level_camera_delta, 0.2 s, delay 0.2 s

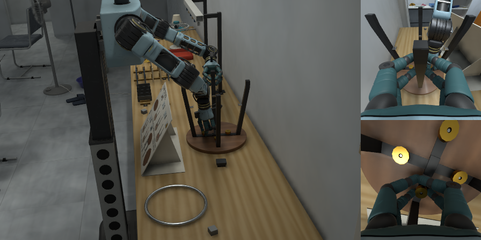R 82 983 1782, 10 99 3, 36 0 -93, 0, tips 19 -8 124, 19 1 119, -19 19 130, -19 -17 130. L 123 775 1923, 0 34 -94, -100 0 0, 14, tips 18 15 130, 19 -16 130, -19 -16 130, -19 15 130. Base. Camera 1025, -2 46 89, 100 5 0

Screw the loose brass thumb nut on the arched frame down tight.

R500501498500509500514t500488506i500516508m500488496r500510497 L500500501500500500486t500491496i500518492m500518492r500483492 B500500500
